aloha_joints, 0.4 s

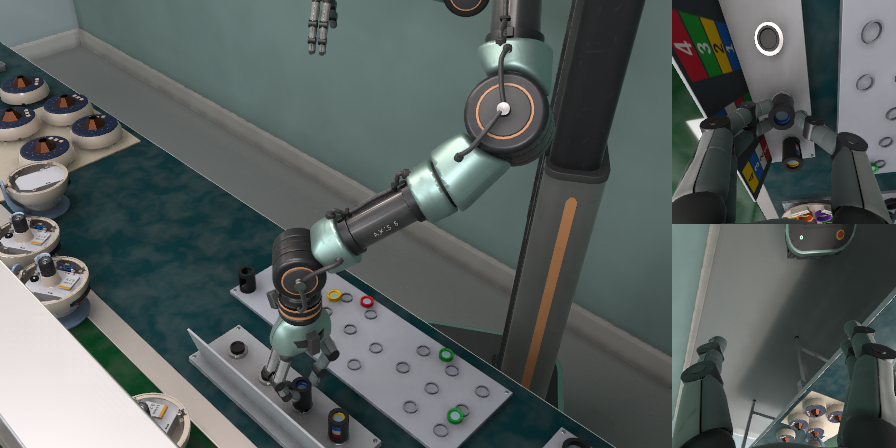R joints 6 0 109 0 -115 -90, 432 -237 266, 0 0 -100, 0 100 0, 126, tips 0 -75 146, 12 74 147, -12 74 147. L joints -17 43 68 50 -57 27, 268 556 58, 0 0 -100, -71 -70 0, 21, tips 0 19 145, 12 -19 147, -12 -19 146. Torso joints 931. Base. Camera 60 1229 893, 18 -77 -61, -97 -23 1
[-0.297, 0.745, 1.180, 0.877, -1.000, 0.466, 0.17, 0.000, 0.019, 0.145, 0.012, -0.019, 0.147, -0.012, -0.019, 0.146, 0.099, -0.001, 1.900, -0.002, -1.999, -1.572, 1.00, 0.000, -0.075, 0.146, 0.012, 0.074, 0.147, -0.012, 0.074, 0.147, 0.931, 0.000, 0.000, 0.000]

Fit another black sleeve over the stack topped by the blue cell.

[-0.291, 0.746, 1.166, 0.885, -0.998, -0.489, 0.05, 0.000, 0.008, 0.140, 0.012, -0.008, 0.143, -0.012, -0.011, 0.143, 0.100, -0.002, 1.899, -0.004, -1.999, -1.573, 1.00, 0.000, -0.075, 0.146, 0.012, 0.074, 0.147, -0.012, 0.074, 0.147, 0.931, 0.000, 0.000, 0.000]
